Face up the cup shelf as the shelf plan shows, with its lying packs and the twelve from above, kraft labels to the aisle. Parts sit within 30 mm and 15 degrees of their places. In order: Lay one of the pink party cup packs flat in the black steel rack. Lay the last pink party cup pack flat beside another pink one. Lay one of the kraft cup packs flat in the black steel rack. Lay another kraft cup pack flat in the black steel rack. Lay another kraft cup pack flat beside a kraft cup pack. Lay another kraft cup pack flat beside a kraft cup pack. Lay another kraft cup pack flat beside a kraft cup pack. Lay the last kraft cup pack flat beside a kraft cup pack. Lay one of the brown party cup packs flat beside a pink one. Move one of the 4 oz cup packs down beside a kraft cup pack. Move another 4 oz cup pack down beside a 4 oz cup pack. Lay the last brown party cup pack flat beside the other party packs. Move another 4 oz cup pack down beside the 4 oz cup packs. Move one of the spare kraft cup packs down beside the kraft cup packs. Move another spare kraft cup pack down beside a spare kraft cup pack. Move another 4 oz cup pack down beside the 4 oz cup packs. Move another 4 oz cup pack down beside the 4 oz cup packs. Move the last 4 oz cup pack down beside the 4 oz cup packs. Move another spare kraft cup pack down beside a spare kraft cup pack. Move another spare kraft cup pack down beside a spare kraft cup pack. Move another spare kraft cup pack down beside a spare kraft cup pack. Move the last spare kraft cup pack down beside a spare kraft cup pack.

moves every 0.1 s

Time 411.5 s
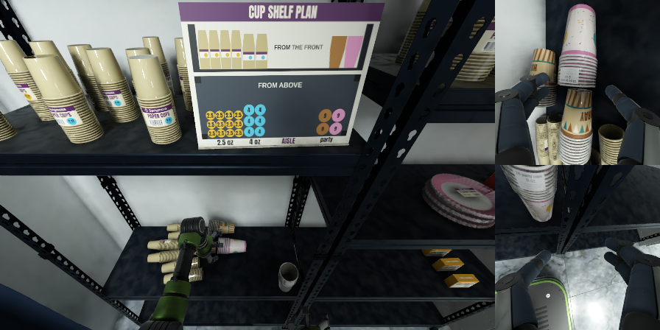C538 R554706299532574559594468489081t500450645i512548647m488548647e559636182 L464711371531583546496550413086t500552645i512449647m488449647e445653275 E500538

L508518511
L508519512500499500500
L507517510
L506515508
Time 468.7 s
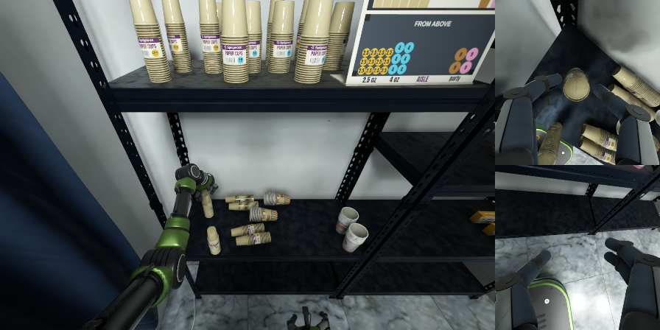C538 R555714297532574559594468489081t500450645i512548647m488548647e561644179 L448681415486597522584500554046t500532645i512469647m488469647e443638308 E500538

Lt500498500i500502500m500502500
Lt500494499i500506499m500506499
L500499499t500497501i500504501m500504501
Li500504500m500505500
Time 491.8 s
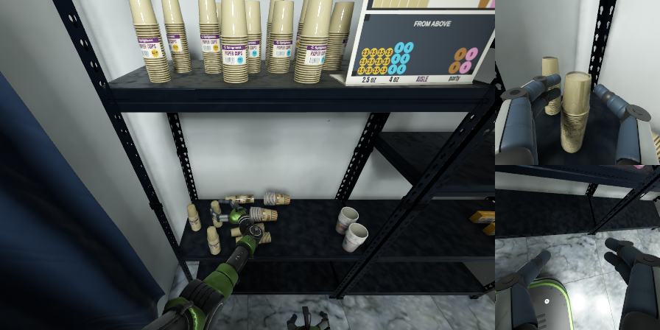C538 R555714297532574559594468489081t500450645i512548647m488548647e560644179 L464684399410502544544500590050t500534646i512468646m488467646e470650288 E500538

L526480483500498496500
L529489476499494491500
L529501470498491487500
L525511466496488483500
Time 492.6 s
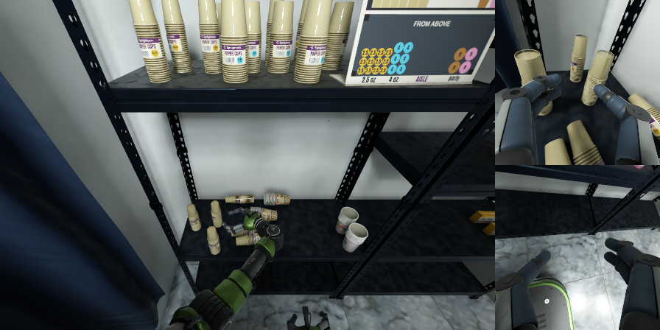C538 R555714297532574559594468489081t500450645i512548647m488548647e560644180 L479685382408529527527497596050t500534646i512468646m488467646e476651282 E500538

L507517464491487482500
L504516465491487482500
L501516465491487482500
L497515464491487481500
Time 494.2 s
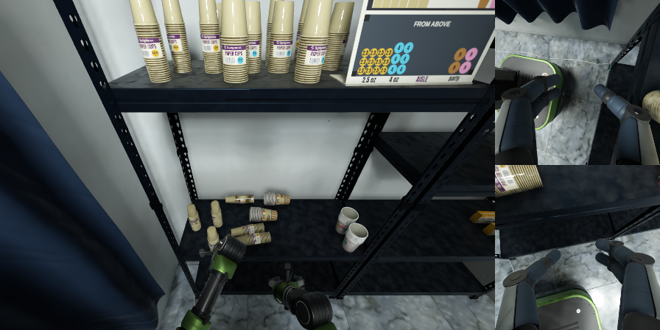C538 R538703324521579558598485485051t500466645i512535646m488535646e564660208 L463709332460587472487525596050t500534646i512468646m488467646e450666252 E500538

R463475551499503509500 L482509471502497494500
R463475550499503508500 L480510466503496493500
R462476549498502507500 L477512461503495492500
R465478545498502505500 L475516452503494490500
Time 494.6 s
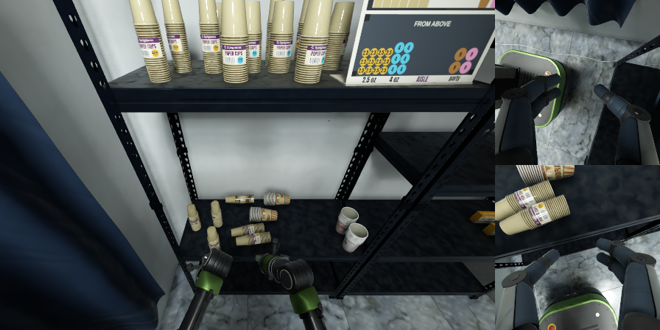C538 R524694344514582556598495481055t500464645i512536646m488536646e559666229 L456713320470592473485524596050t500534646i512468646m488467646e444666238 E500538

R468480540498502504500 L475519446503492489500
R472483534498502503500 L476521441503490488500
R475485529498502503500 L478522439502489488500
R477487527498502502500 L481522439502488488500
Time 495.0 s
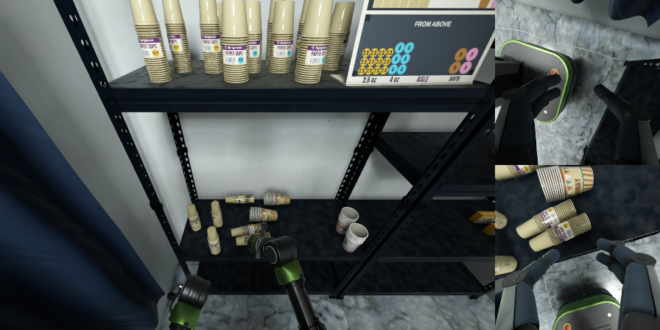C538 R514688356513584553598499479055t500464645i512536646m488536646e554666246 L448720301486595474478523595050t500534646i512468646m488467646e439663216 E500538

R476487526498502501500 L484521442502488489500
R472486528498502501500 L487517450502489491500
R466484530498502501500 L491514459501491493500
R458482533498503501500 L495508474501494496500
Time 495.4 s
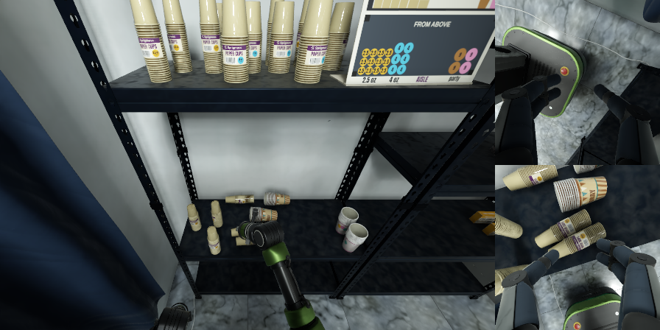C538 R505684366513585551597499477055t500464645i512536646m488536646e548664259 L444727284501597475468524592050t500534646i512468646m488467646e441655197 E500538

R451480534498504501500 L498504487
R446480534499505501500
R444480533499505501500
R443481531500505501500
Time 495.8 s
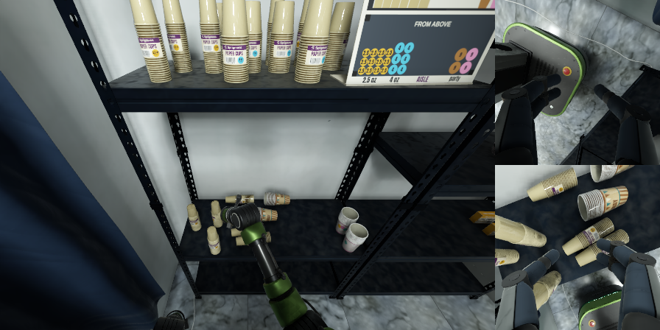C538 R488678378515586548596499471055t500464645i512536646m488536646e536658275 L443728281503597475466524591050t500534646i512468646m488467646e443654194 E500538

R442481530500505501500
R443483529500505501500
R446485528500505501500
R454489525501505501500
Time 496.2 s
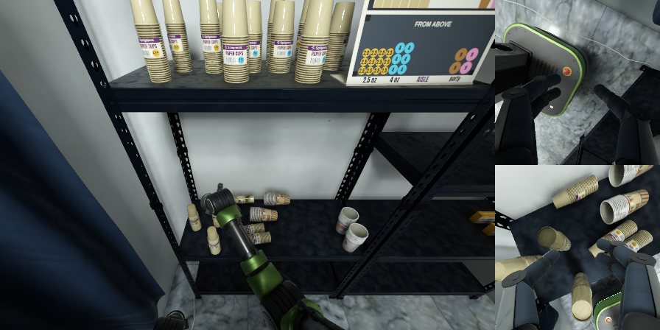C538 R469672388518587546594499465055t500464645i512536646m488536646e523647288 L443728281503597475466524591050t500534646i512468646m488467646e443654194 E500538

R463492520501504500500
R477495512
R488496506
hold
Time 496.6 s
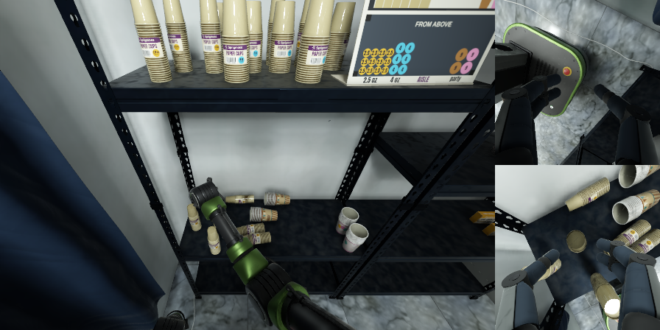C538 R459671393520587546592499462055t500463645i512536646m488536646e516639293 L443728281503597475466524591050t500534646i512468646m488467646e443654194 E500538

hold
hold
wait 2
R502499499
L501500500
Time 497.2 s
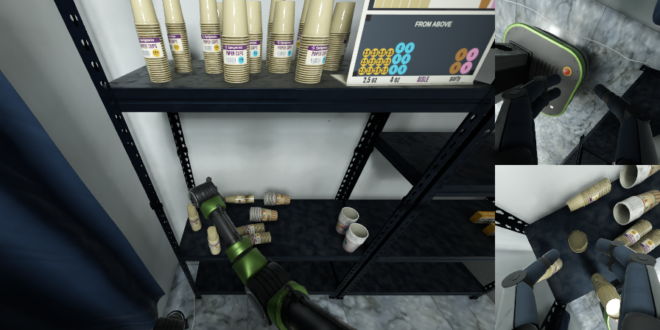C538 R459670394519586546593500462055t500463645i512536646m488536646e516638294 L443728281503597475466524591050t500534646i512468646m488467646e443654194 E500538

hold
hold
R501498499
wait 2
R503507503500500501500
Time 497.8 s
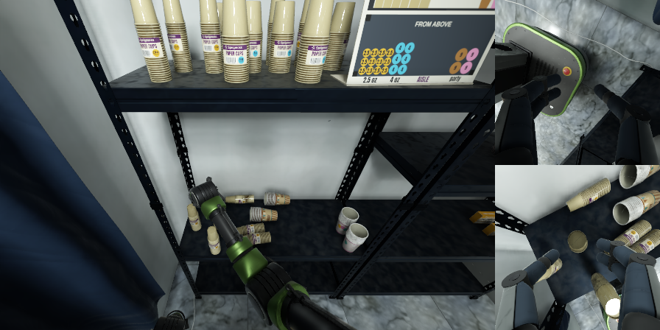C538 R459670394519586546593500462055t500463645i512536646m488536646e516639294 L443728281503597475466524591050t500534646i512468646m488467646e443654194 E500538

R504515506
R505521509
R505521510
R505519510
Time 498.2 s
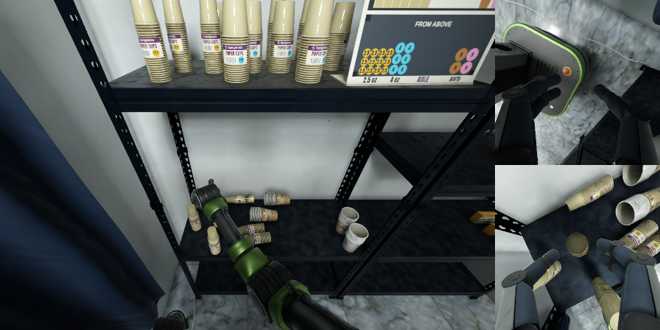C538 R460676396519587546593500462055t500463645i512536646m488536646e516638295 L443728281503597475466524591050t500534646i512468646m488467646e443654194 E500538

R505516508t500504500i500496500m500496500
R504513507t500505500i500495500m500495500 L500500499
R503510505
Rt500502500i500499500m500499500
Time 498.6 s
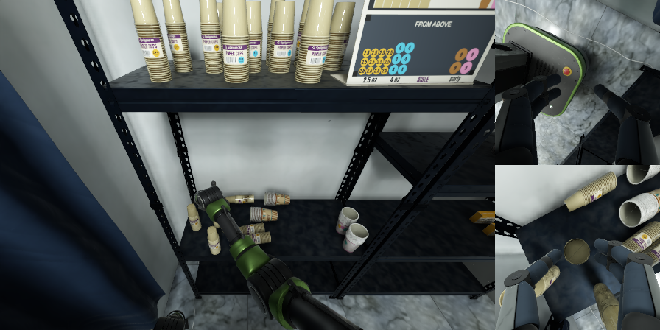C538 R461681399519587546593500462049t500467645i512533646m488533646e517637296 L443728281503597475466524591050t500534646i512468646m488467646e443654194 E500538

R501502501t500507499i500495499m500495499
Rt500502500i500498500m500498500
Rt500506499i500495500m500495500
Rt500504501i500496501m500496501
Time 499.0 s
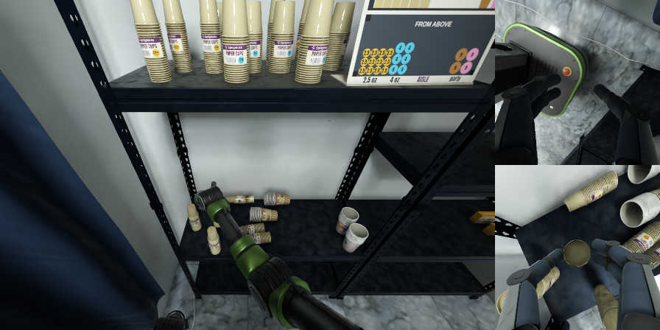C538 R461682399519587546593500462041t500471645i512529646m488529646e517637296 L443728281503597475466524591050t500534646i512468646m488467646e443654194 E500538

Ri500496500m500496500
Rt500503501i500495500m500495500
Rt500499500i500495500m500501500
Ri500495500m500501500
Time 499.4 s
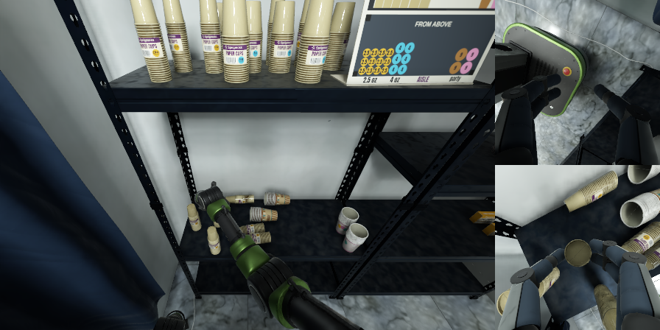C538 R461682399519587546593500462035t500474646i512525647m488527647e517637296 L443728281503597475466524591050t500534646i512468646m488467646e443654194 E500538

Rt500507498i500497499m500496499
Rt500514496i500494498m500491498
Rt500512497i500496498m500493498
Ri500493498m500492498
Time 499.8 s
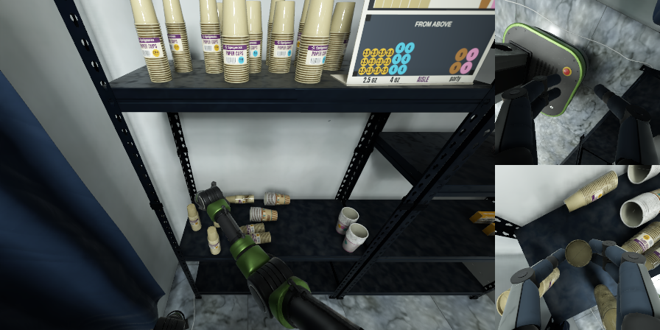C538 R461682399519587546593500462033t500476645i512525647m488526646e517637296 L443728281503597475466524591050t500534646i512468646m488467646e443654194 E500538

Rt500510497i500492498m500491498
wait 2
R500488499500499500500
R499478497500497500500
R496472494500491500500
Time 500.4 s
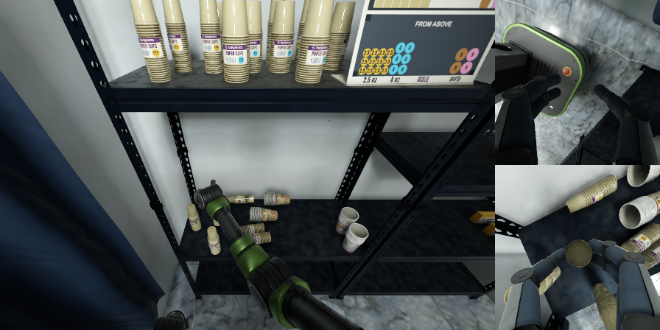C538 R461678399518587547593500464032t500476645i512525646m488526646e517637296 L443728281503597475466524591050t500534646i512468646m488467646e443654194 E500538

R493475489499485499500
R491482486499480499500t500511497i500491498m500490498
R490488484499477499500t500513496i500490497m500489497
R491494483499476499500t500514496i500488497m500488497
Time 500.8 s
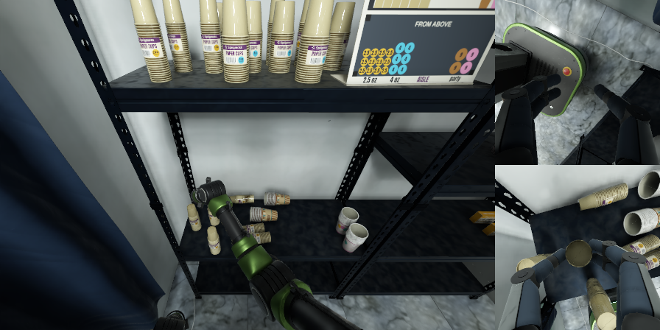C538 R457673395508587549599499486032t500476645i512525646m488526646e518639295 L443728281503597475466524591050t500534646i512468646m488467646e443654194 E500538

R491496483499476499500
R491498482499476499500
R491499482499476499500
R491500481499476500500
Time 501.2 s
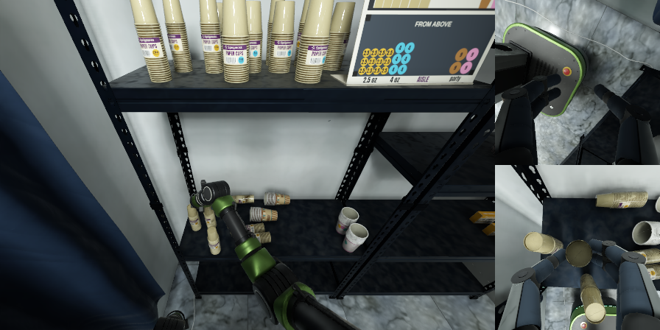C538 R454672389496587548599497514031t500477645i512525646m488526646e520641294 L443728281503597475466524591050t500534646i512468646m488467646e443654194 E500538

R491500481499476500500
R491501481499476500500
R491501481499476500500
R492501481499476501500
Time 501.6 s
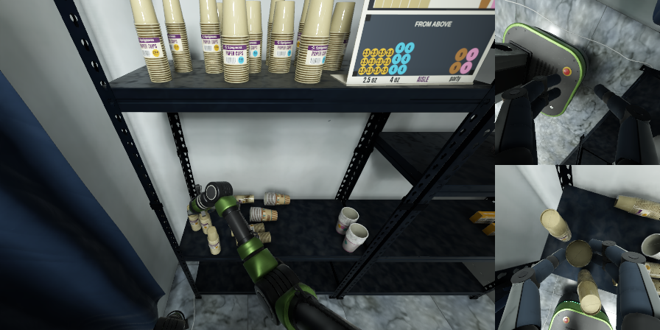C538 R451673383484588545592497538031t500477645i512525646m488526646e522641294 L443728281503597475466524591050t500534646i512468646m488467646e443654194 E500538

R492501481500476501500
R492502480500476501500
R492503479500476501500
R494504479499476501500
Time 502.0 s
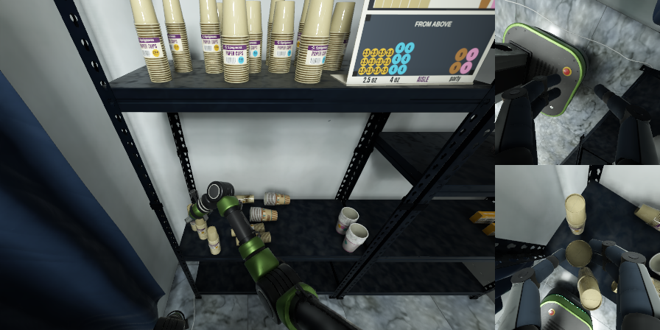C538 R447674376470588538576498565031t500477645i512525646m488526646e522641294 L443728281503597475466524591050t500534646i512468646m488467646e443654194 E500538

R497504479499477501500
R500504481499481501500
R501504484499485500500
R502504489499490500500
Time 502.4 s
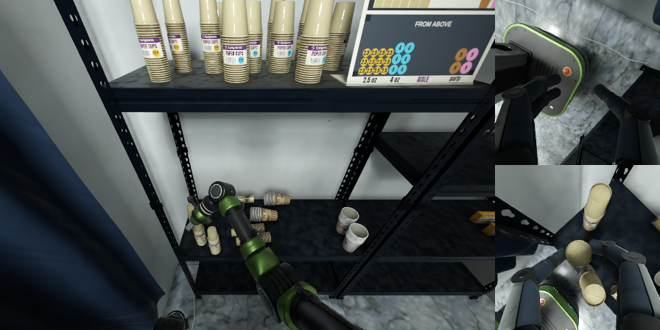C538 R446676370462588530560499580031t500477645i512525646m488526646e523641295 L443728281503597475466524591050t500534646i512468646m488467646e443654194 E500538

hold
hold
hold
hold
R503503495499500500500
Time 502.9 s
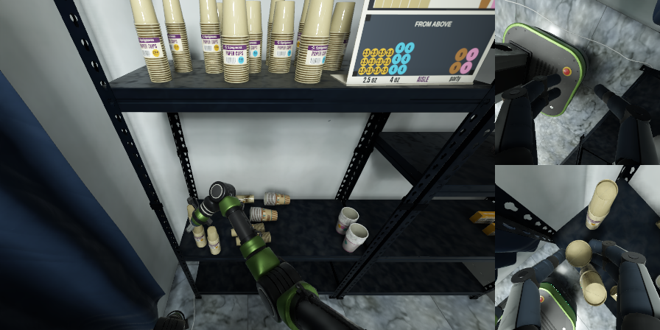C538 R446676369461588528558500582031t500477645i512525646m488526646e523641295 L443728281503597475466524591050t500534646i512468646m488467646e443654194 E500538

R504507492
R506509488
R506508488499500501500
R505508489
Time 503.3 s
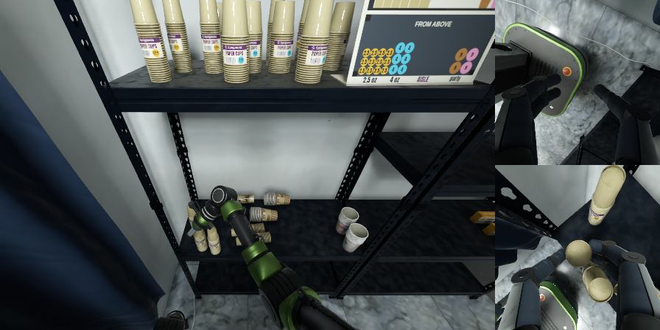C538 R448679365461588527558501582031t500477645i512525646m488526646e524644293 L443728281503597475466524591050t500534646i512468646m488467646e443654194 E500538

R504507492
R502507494
R501506497t500510497i500491497m500490497
Rt500503499i500497499m500497499
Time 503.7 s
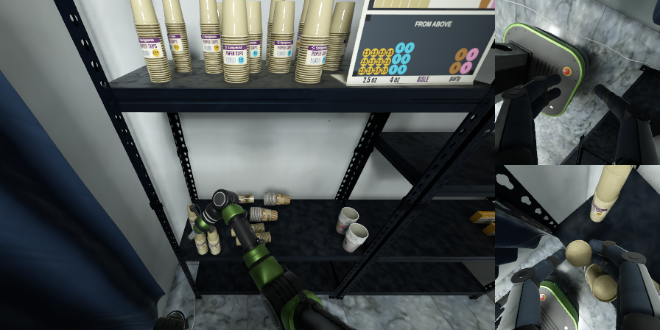C538 R448682364460588526558502582031t500477645i512525646m488526646e525645291 L443728281503597475466524591050t500534646i512468646m488467646e443654194 E500538

Rt500499500i500501500m500501500
R501500499t500498500i500502500m500502500
Rt500497500i500503500m500503500
Rt500496500i500504500m500504500
hold
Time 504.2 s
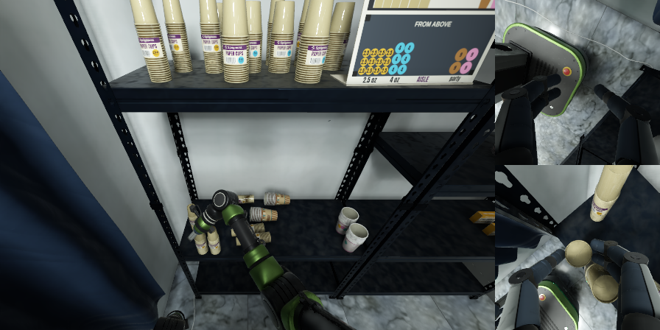C538 R449682364460588526558502582039t500473645i512528646m488529646e525646291 L443728281503597475466524591050t500534646i512468646m488467646e443654194 E500538

Rm500501500
hold
Rt500499500
Rt500498500
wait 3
R501490499
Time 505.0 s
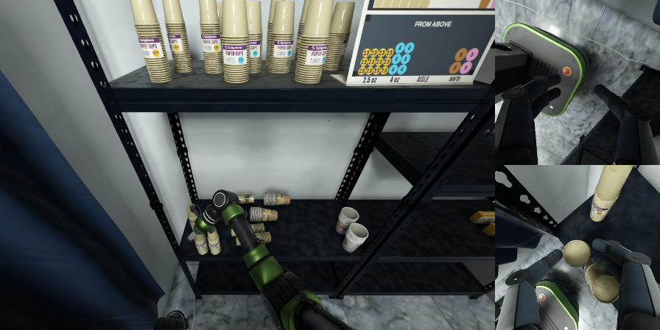C538 R449682364460588526558502582044t500469645i512530646m488531646e525646291 L443728281503597475466524591050t500534646i512468646m488467646e443654194 E500538

R501480499
R502470499
R506467498500502500500
R521470493500506500500
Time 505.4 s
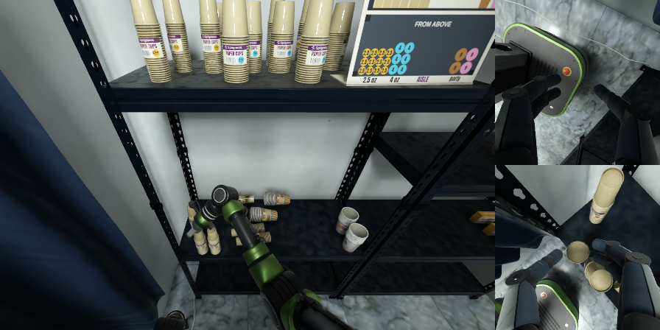C538 R449674364460588527558502581044t500469645i512530646m488531646e525645291 L443728281503597475466524591050t500534646i512468646m488467646e443654194 E500538

R539478486500510501500
R554492480501514502500
R561506476501516502500
R563517474500516502500
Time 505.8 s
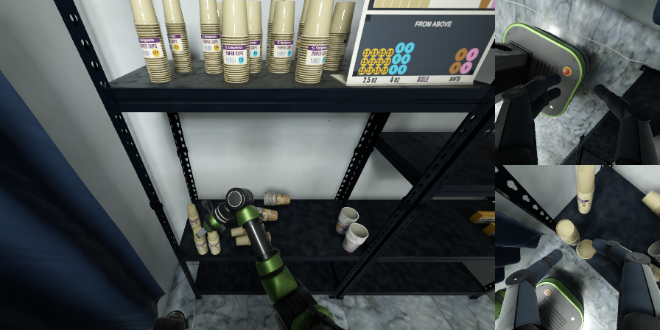C538 R464670359463587533569502572044t500469645i512530646m488531646e534654282 L443728281503597475466524591050t500534646i512468646m488467646e443654194 E500538

R562523472500516502500
R559526471500516502500
R556526470501516502500 L502498502
R549524471501515501500 L509492511500501498500
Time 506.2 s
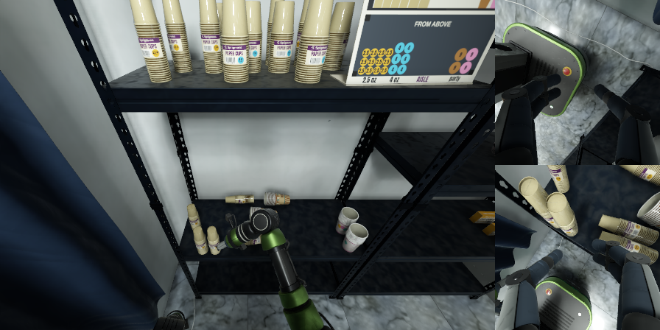C538 R484678350468586539581504558044t500469645i512530646m488531646e547663264 L443728281503597475466524591050t500534646i512468646m488467646e443654194 E500538

R542522472501513501500 L517485522500502496500
R535520474501512500500 L526477534500502494500
R532519475501511500500 L532472542500502493500
R532520474501512500500 L536469547499502493500
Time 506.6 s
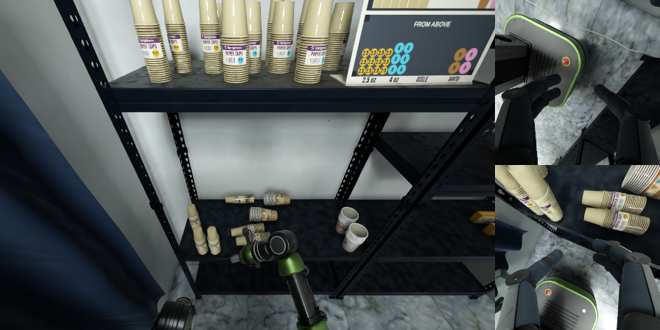C538 R496685342472585544588504547044t500469645i512530646m488531646e554666246 L449723289507597475469526592050t500534646i512468646m488467646e440658203 E500538

R535522471502513500500 L537467549499502492500
R540526466502515500500 L537467550499502492500
R545528462501517499500 L535467551499502492500
R547530460501519499500 L532468550498502493500
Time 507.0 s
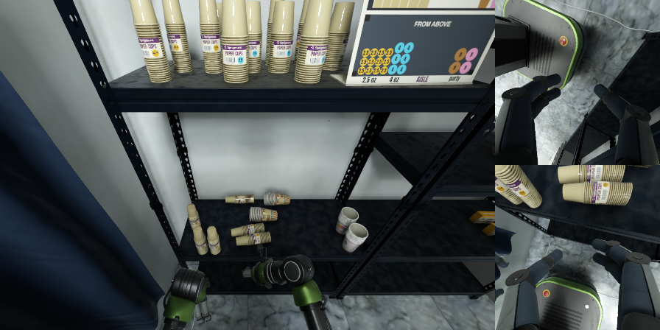C538 R511694330481585550595504530044t500469645i512530646m488531646e559665226 L463711308515595474474530592050t500534646i512468646m488467646e441664223 E500538

R548530460501520498500 L528470548497502494500
R549531459501521498500 L524474545497501495500
R549530459500521497500 L521476541497501495500
R548529459500521497500 L520478539498501496500
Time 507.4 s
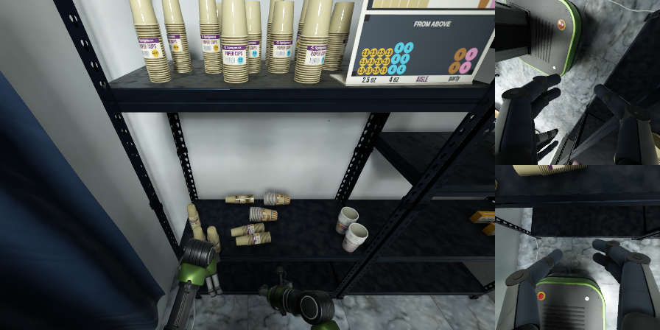C538 R527704317495585553600502507044t500469645i512530646m488531646e561659203 L472702323521593470478535591050t500534646i512468646m488467646e446666243 E500538

R544528461500521496500 L521477540498501496500
R538524466500519497500 L523476546498501495500
R530519473500515497500 L525475552497501495500
R519512483500509498500 L522476558497500494500
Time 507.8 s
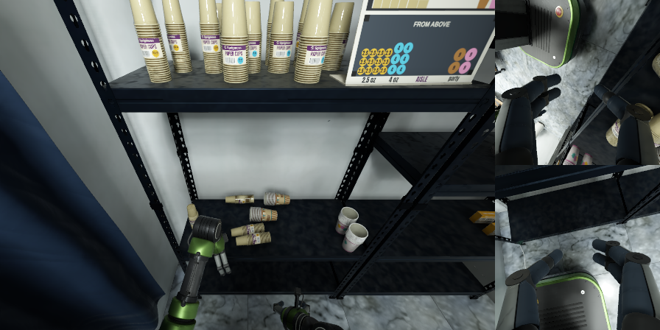C538 R541713305509585552599498485044t500469645i512530646m488531646e559651189 L480694338525591467481539590050t500534646i512468646m488467646e450664262 E500538

R510506491 L516478563497499493500
L507484566498498492500
L499490567498497491500
L494502567498497490500
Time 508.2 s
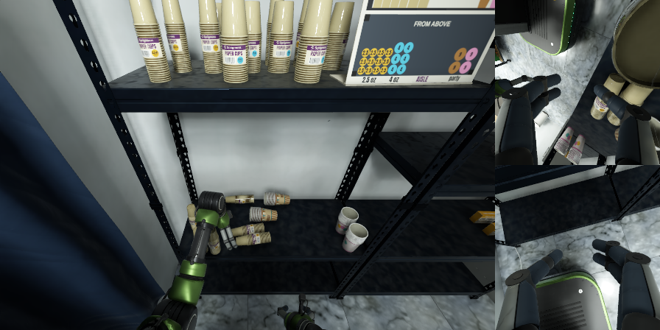C538 R544715303512585552598497481044t500469645i512530646m488531646e558649186 L484688360533587463484544588050t500534646i512468646m488467646e453656283 E500538

L491514565498496488500
L488526559499494487500
L486533553499493487500
L485534542500493488500
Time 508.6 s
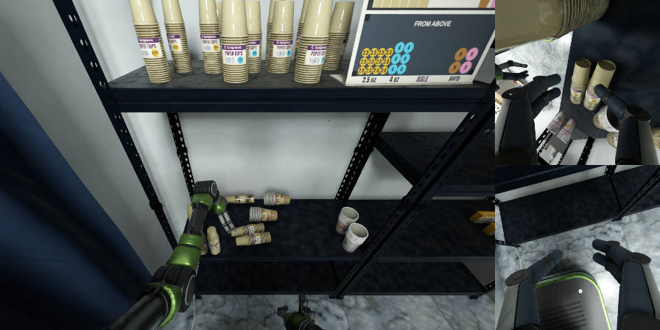C538 R544715303512585552598497481044t500469645i512530646m488531646e558649186 L481693379545581462486548586050t500534646i512468646m488467646e450645300 E500538

L486529531500494490500
L490520518501496493500
L494511509
hold
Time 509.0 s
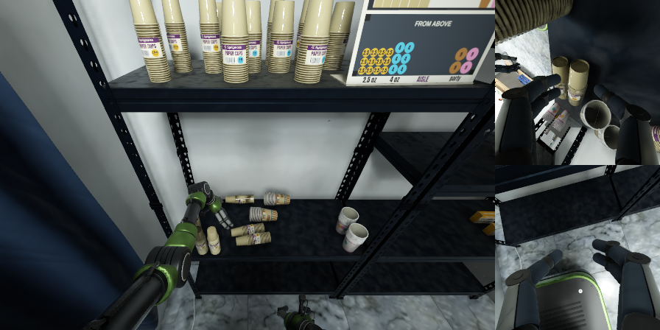C538 R544714303512585552598497481044t500469645i512530646m488531646e558649186 L478702389556575465486551585050t500534646i512468646m488467646e447637309 E500538

hold
hold
hold
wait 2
R499500500
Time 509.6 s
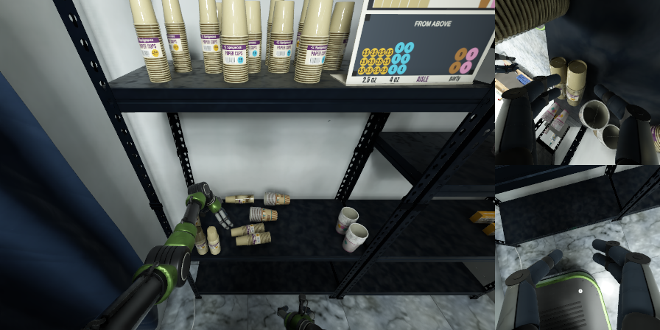C538 R544714303512585552598497481044t500469645i512530646m488531646e558649186 L477703390557575465486550585050t500534646i512468646m488467646e446637309 E500538

hold
hold
hold
L505505496
L510512493
